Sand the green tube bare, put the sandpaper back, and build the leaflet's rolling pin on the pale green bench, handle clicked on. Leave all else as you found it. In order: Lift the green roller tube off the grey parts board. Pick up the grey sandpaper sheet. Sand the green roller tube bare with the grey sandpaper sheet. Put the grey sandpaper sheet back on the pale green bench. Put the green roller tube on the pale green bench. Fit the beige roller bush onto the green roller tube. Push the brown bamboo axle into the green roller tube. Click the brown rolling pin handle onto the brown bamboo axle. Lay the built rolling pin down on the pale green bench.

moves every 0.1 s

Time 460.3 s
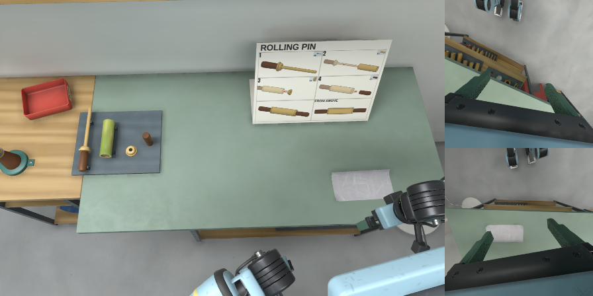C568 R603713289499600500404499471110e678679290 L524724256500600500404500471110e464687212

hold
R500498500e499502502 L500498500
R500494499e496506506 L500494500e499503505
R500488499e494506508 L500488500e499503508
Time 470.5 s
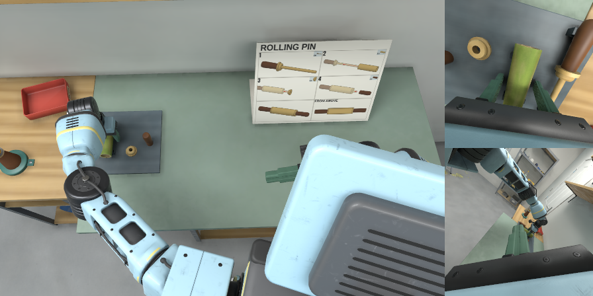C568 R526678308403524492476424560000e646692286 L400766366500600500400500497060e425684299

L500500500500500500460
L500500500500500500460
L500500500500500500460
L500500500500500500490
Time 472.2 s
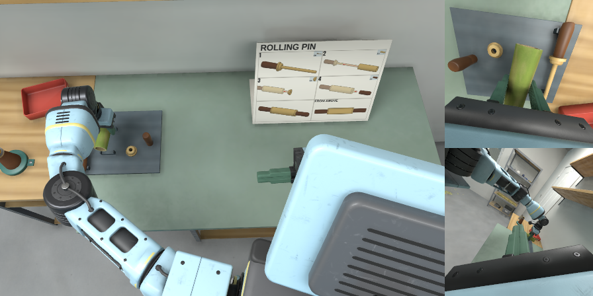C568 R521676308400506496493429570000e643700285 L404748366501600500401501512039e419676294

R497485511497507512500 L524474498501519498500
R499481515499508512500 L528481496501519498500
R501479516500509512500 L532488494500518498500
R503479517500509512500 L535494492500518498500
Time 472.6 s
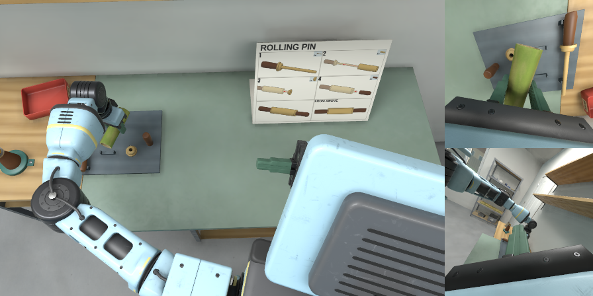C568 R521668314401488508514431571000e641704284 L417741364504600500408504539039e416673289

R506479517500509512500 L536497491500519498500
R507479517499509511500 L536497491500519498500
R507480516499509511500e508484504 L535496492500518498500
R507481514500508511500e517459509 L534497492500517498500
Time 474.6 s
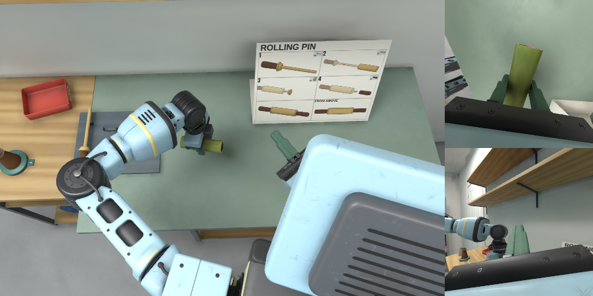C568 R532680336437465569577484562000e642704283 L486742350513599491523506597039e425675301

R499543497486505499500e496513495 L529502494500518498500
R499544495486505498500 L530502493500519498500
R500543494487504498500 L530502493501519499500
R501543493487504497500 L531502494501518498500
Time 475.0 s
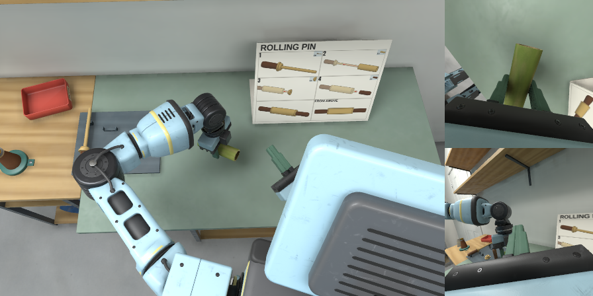C568 R532699334441481579580494559000e640710280 L499743348512599488550505586039e432677308

R502544491487505497500 L531502494501518498500e519501515
R503543490488505496500 L529502494501518498500e519500515
R504543488489504495500 L529502494501519498500
R505542487488505495500 L530503493500519498500
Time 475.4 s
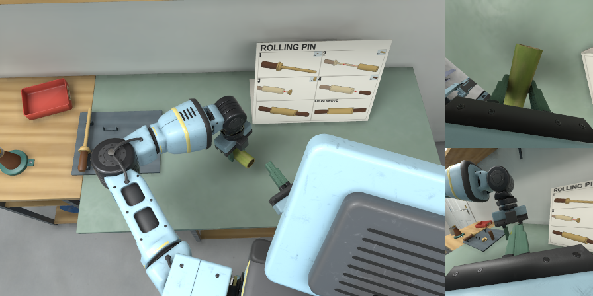C568 R533716330445497584584499555000e639717276 L511744345511598486570503572039e440678314

R506540485488505495500e498509492 L530501494500518498500
R507540484489504494500 L528502494501517498500
R507535486491504494500 L523502495501514499500
R505526489493503496500 L516502496500510499500
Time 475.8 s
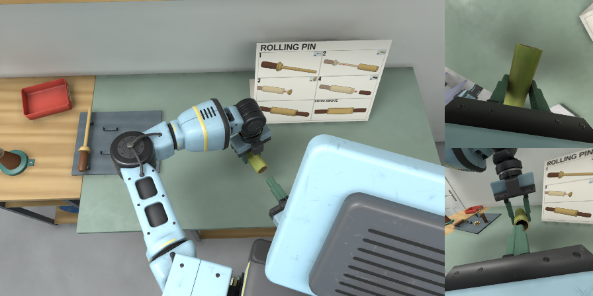C568 R536734322452516586587500548000e639721272 L523745343509598483586501550039e449680319

R502514494496502498500 L509500498500505499500
hold
hold
L500500500500500500500
L500500500
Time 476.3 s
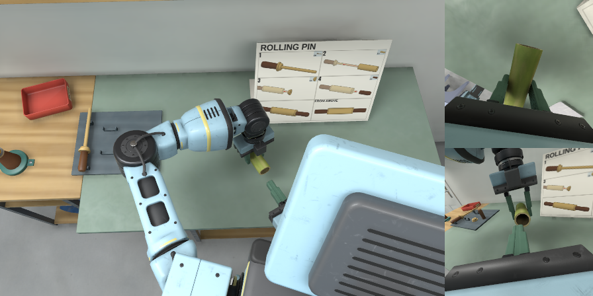C568 R536737322453519586588500547000e639723271 L525745343509598483588500548039e451680320

B500497496
B501492488
B501485477
R503500500 B502479467
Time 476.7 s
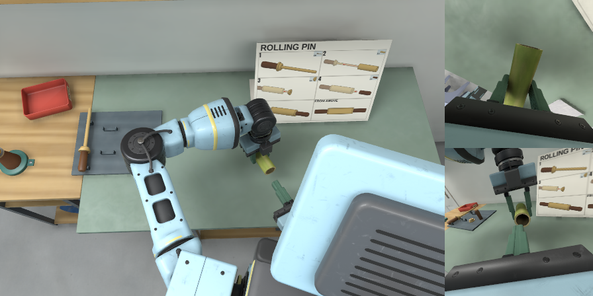C568 R542737321457519588590500544000e643723267 L532745343509598483589500545039e458680323

B502474459
B502470452
B502467447
B503465445
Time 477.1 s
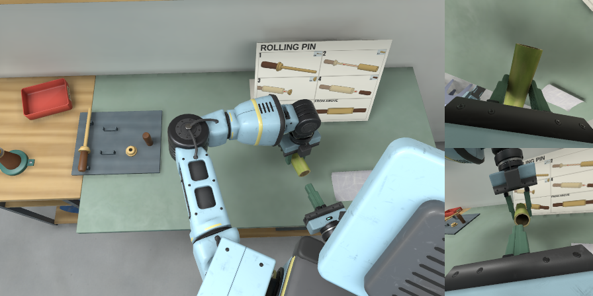C568 R569737318469519593595500532000e661723251 L561745341506598482595500532039e485680332

B503465445
B502466446
B502469450
B502472455
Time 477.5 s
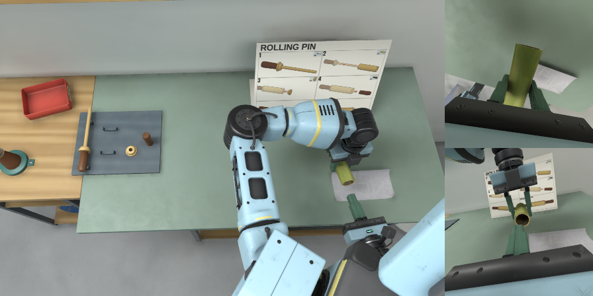C568 R599737310484519597599500516000e678722229 L595745334503598481599500516039e518680337

B502477463
B501483472
B501489482
B500495492
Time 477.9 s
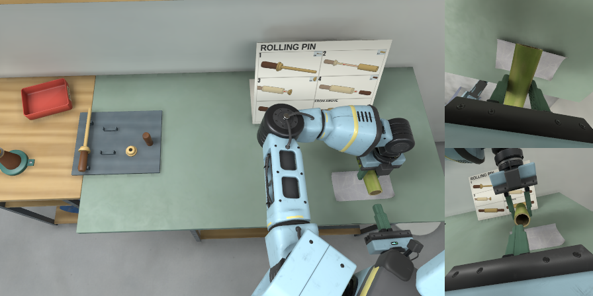C568 R614737304493519598600500507000e686722216 L612745328501598481600500507039e536680338

hold
L499500501
hold
hold
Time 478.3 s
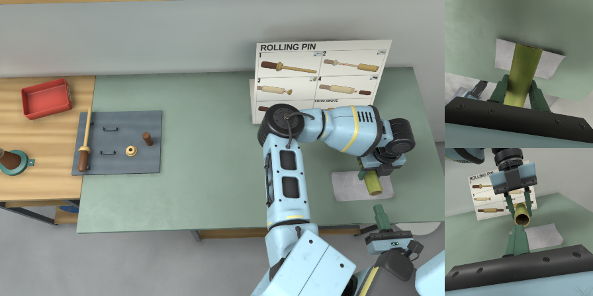C568 R614737304493519598600500507000e686723215 L612745328502598481600500507039e536680338

hold
R501500503
R502501507
R503502512
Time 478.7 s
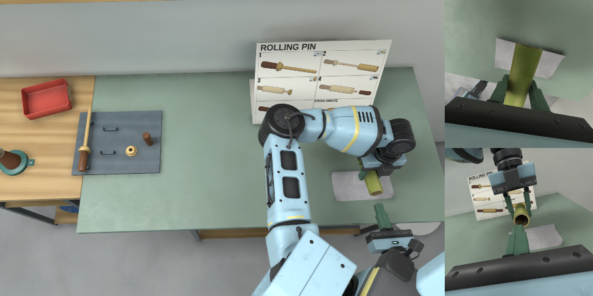C568 R615737305494519598600500506000e686722216 L612745328502598481600500507039e536680338

R503502516
R503502517
R502503516500499500500
R500503514
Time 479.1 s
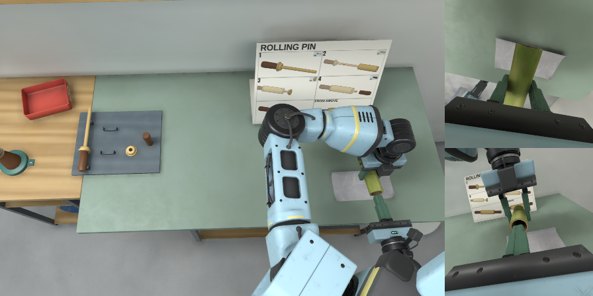C568 R616738312493519598600500507000e685721218 L612745328501598481600500507039e536680338

R499503513
R499503513
R499502512
R499501509
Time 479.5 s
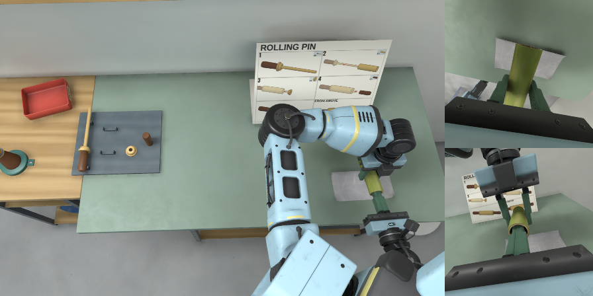C568 R616739317493519598600500507000e683721221 L612745328501598481600500507039e536680338

R500501506500500500522
R500501503
R500500501
hold
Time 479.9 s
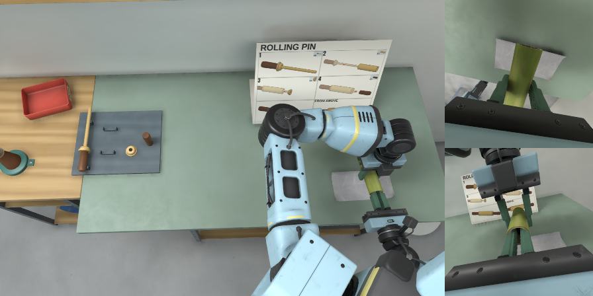C568 R615739319493519598600500507008e682720222 L612745328501598481600500507039e536680338

hold
hold
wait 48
L500500500500500500515
hold
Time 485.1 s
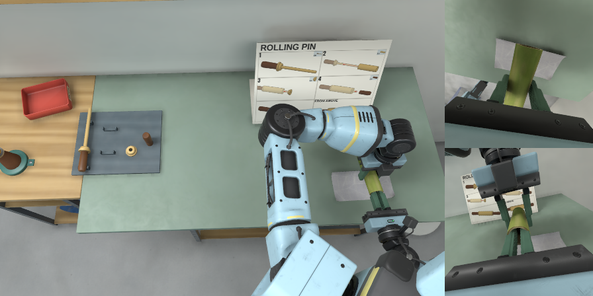C568 R615739319493519598600500507008e682720222 L612745328501598481600500507046e536680338

hold
hold
R500500500 L500499500
R500504500 L501493501
R500510500 L503486503501500500500
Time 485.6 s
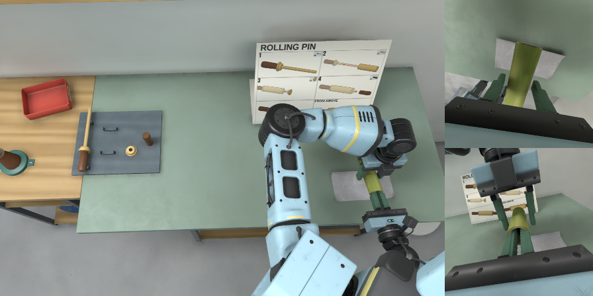C568 R615740319493519598600500507008e682721222 L612745328501598481600500507054e536679338

R500519499 L514487503504500500500
R500527498 L526492503507500500486
R501530496 L538503501509500501500
R502529495 L544515500511500501500
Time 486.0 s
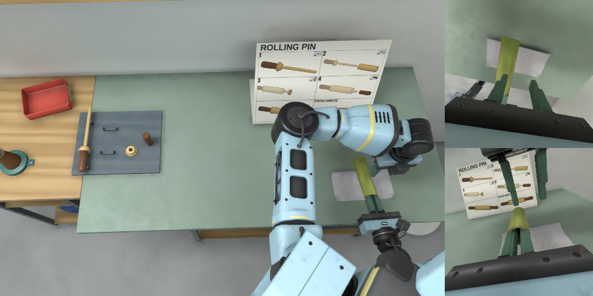C568 R615749319493519598600500507008e679725219 L620740330501599488600499507044e546678338

R502524495 L539528499509500501500
R501516496 L530535500506500500500
R500508497 L518533501e521513492
L509526501
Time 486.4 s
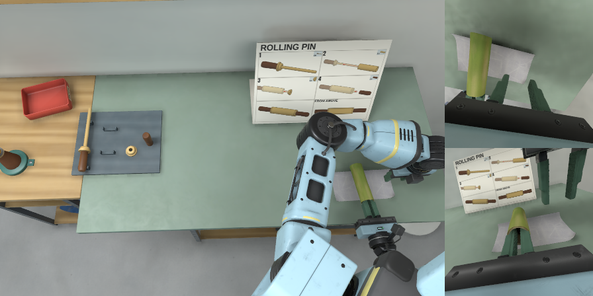C568 R616758317493519598600500507008e678729216 L636752329500600499600500507040e561683334

L504514501
L501506499
hold
hold
